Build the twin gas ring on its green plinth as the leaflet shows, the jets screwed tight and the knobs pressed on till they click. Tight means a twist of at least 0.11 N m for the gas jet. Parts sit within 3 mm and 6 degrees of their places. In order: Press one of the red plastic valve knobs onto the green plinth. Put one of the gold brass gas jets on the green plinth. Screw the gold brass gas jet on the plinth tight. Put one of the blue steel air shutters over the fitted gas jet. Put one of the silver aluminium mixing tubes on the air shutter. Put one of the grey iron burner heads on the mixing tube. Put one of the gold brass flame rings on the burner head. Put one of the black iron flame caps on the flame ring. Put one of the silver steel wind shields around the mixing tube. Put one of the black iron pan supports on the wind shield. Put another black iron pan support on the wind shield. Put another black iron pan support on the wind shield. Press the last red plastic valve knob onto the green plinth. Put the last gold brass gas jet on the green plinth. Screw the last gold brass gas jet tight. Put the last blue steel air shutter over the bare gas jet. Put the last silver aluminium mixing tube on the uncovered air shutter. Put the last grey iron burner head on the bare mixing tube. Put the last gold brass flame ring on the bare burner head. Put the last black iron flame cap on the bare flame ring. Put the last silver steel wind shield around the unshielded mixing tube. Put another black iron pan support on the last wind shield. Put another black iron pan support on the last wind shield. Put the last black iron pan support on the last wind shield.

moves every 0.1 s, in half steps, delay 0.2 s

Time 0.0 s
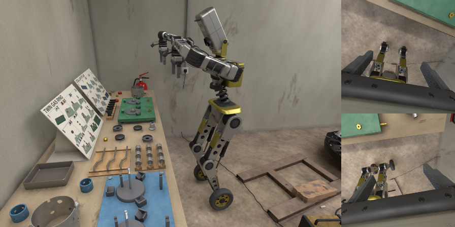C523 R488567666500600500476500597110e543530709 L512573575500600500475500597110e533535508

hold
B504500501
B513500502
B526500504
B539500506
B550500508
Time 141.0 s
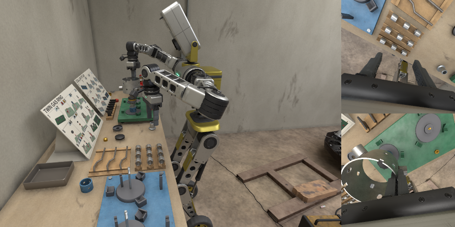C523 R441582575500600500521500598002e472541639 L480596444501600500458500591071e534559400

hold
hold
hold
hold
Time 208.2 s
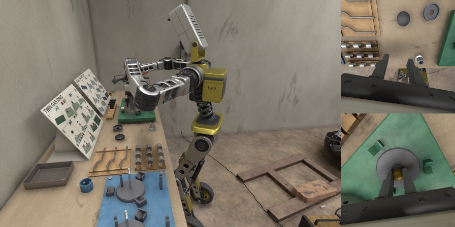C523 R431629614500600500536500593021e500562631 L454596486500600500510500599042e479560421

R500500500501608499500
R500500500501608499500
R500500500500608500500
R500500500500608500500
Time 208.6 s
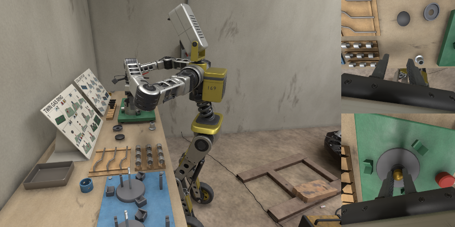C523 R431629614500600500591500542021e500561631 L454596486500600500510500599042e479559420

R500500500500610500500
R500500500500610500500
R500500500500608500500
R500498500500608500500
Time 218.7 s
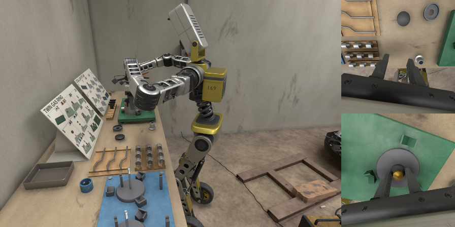C523 R431629614500600500433500575033e499555629 L454596486500600500510500599042e479559420

R500502500500392500500
R500500500500392500500
R500500500500392500500
R500500500500392500500e499500499
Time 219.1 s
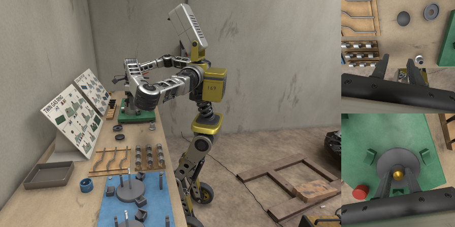C523 R431629614500600500400500506033e499557630 L454596486500600500510500599042e479559420

R500500500500392500500
R500498500500392500500
R500500500500392500500
R499500501500392500500
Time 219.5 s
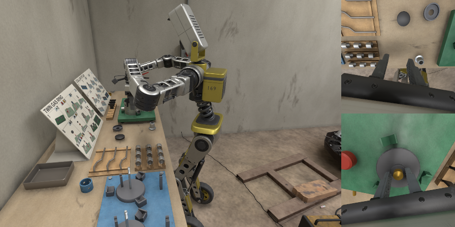C523 R431629614500600500426500432033e499557630 L454596486500600500510500599042e479559420

R500502500500392500500
R500500500500392500500
R500500500500392500500
R500500500500392500500
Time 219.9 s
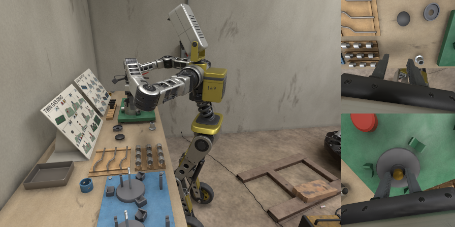C523 R431629614500600500497500400033e500559630 L454596486500600500510500599042e479559420

R500500500500392500500
R500500500500392500500
R500500500500394500500
R500500500500394500500
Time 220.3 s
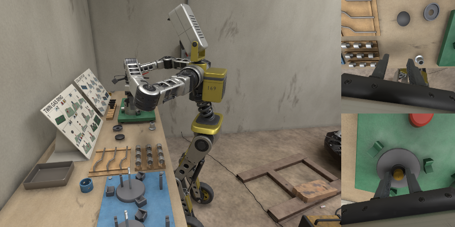C523 R431629614500600500570500429033e500560631 L454596486500600500510500599042e479559420

R500500500500392500500
R500500500499392499500e501500501
R500500500499392499500
R499500499500392500500
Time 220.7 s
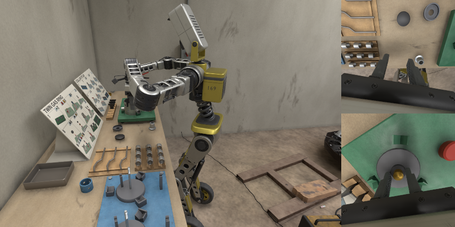C523 R431629614500600500600500500033e500561631 L454596486500600500510500599042e479559420

R500500500500392500500
R500500500500392500500
R500500500500392500500
R500500500500392500500
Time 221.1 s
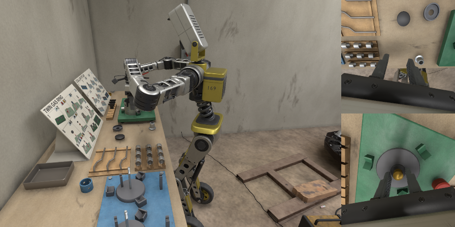C523 R431629614500600500570500572033e500562631 L454596486500600500510500599042e479559420

R500502500500408500500
R500502500500438500500
R500502500500468500500
R500500500500488500500
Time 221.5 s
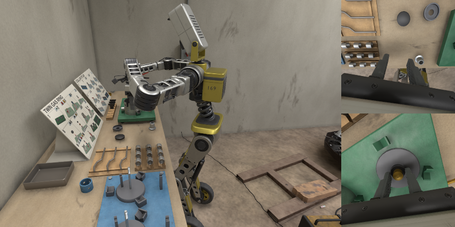C523 R431629614500600500506500600033e500563631 L454596486500600500510500599042e479559420

hold
hold
R500500500500500500467
hold
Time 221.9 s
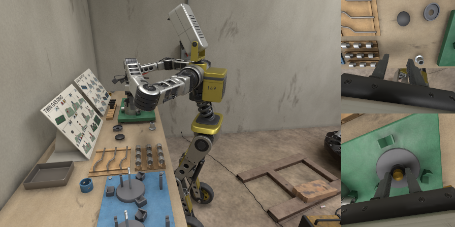C523 R431629614500600500496500600033e500563631 L454596486500600500510500599042e479559420

hold
hold
R500500500500508500500
R500500500500546500500
R500500500500584500500e499490499
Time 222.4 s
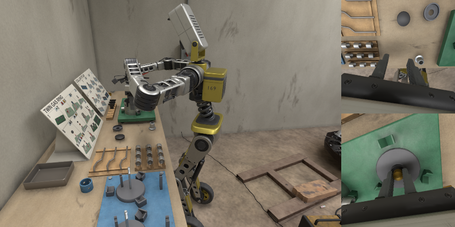C523 R431629614500600500496500600020e500563631 L454596486500600500510500599042e479559420

R500500500500604500500
R500500500500608500500
R500500500500608500500
R500500500500608500500
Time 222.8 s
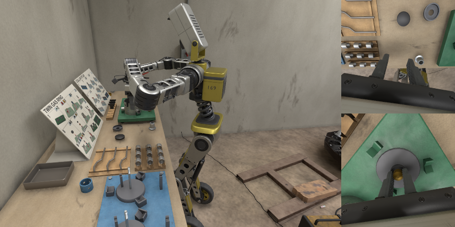C523 R431629614500600500546500589020e500561631 L454595486500600500510500599042e479559420

R500500500500608500500
R500500500500608500500
R500500500500608500500
R500500500500608500500
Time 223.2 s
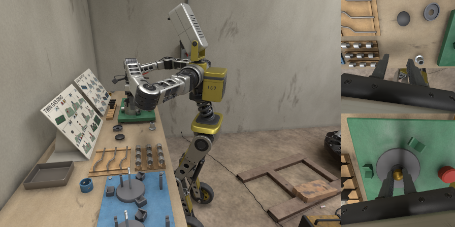C523 R431629614500600500596500528020e500561631 L454596486500600500510500599042e479559420

R500500500500608500500
R500500500500608500500e499490499 Le500502500
R500500500500608500500
R500500500500608500500
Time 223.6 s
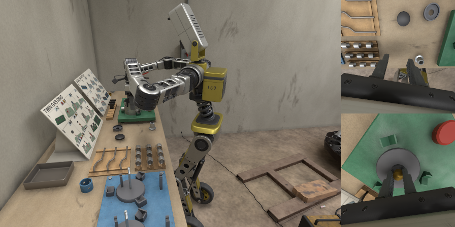C523 R431629614500600500587500451020e500561631 L454596486500600500510500599042e479559420

R500498500500608500500
R500498500500608500500
R500498500500608500500
R499498501500608500500
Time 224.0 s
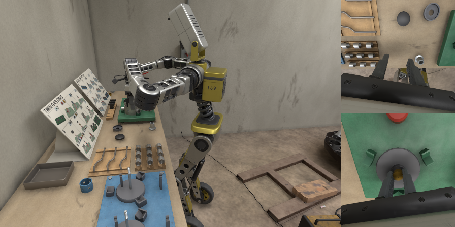C523 R431630614500600500526500403020e500559631 L454596486500600500510500599042e479559420

R499498501500608500500
R499498501500608500500
R499498501500608500500e500488497
R499498501500608500500
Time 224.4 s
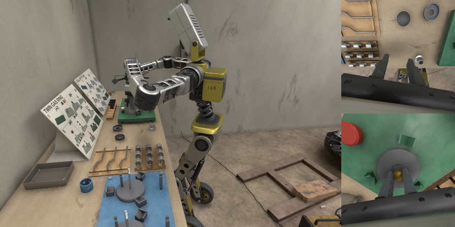C523 R431630614500600500449500414020e500559631 L454596486500600500510500599042e479559420

R499498501500608500500
R499498501500608500500
R499498501500608500500
R499498501500608500500
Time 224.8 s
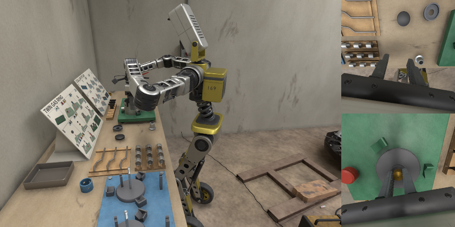C523 R431630614500600500403500477020e499557630 L454596486500600500510500599042e479559420

R499498501500608500500
R500498500500602500500
R500498500500576500500
R500498500500546500515
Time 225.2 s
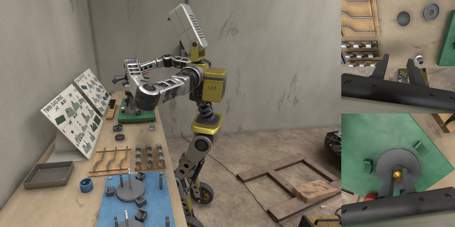C523 R431630614500600500416500554020e499556630 L454596486500600500510500599042e479559420

R500498500500522500512
hold
hold
R501500501500492500500
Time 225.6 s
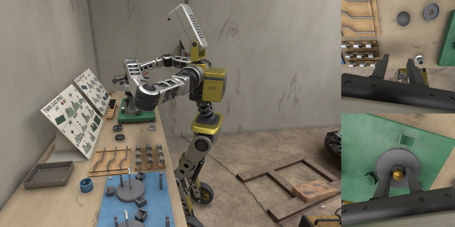C523 R431629614500600500443500582032e499555630 L454596486500600500510500599042e479559420

R501500501500456500500
R500500500500416500500
R500502500501396499500e497504497
R500502500500392500500
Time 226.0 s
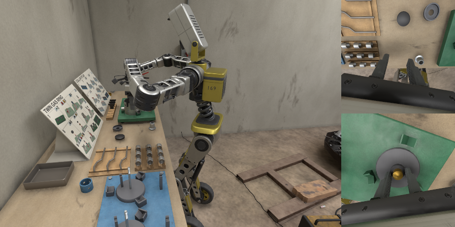C523 R431629614500600500439500579032e499555630 L454596486500600500510500599042e479559420

R500500500500392500500
R500500500500392500500
R500500500500392500500
R500500500500392500500
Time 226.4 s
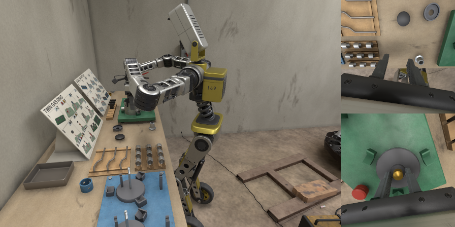C523 R431629614500600500400500505032e499557630 L454596486500600500510500599042e479559420

R500500500500392500500
R500500500500392500500
R500500500500392500500
R500500500500392500500
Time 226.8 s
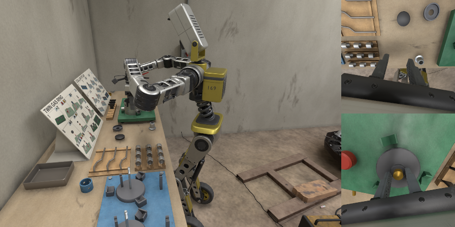C523 R431629614500600500427500432032e500558630 L454596486500600500510500599042e479559420

R500500500500392500500
R500500500500392500500
R500500500500392500500
R500500500500394500500e499498499
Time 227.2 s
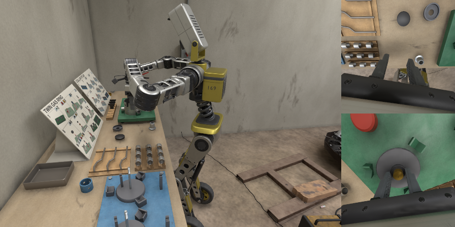C523 R431629614500600500498500400032e500560631 L454596486500600500510500599042e479559420

R500500500500394500500
R499500499500392500500
R500500500499392499500
R500500500499392499500
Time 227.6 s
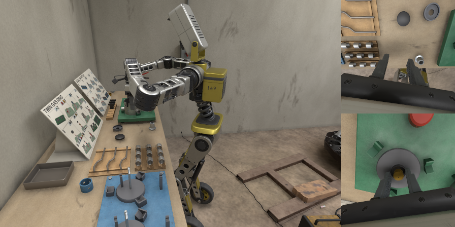C523 R431629614500600500570500428032e500560631 L454596486500600500510500599042e479559420

R500500500500392500500
R500500500500392500500
R500500500500392500500
R500500500500392500500
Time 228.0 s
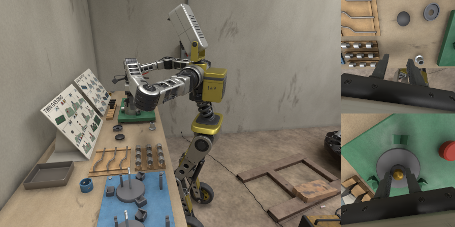C523 R431629614500600500600500500032e500561631 L454596486500600500510500599042e479559420

R500500500500392500500
R500500500500392500500
R500500500500392500500
R500500500500398500500
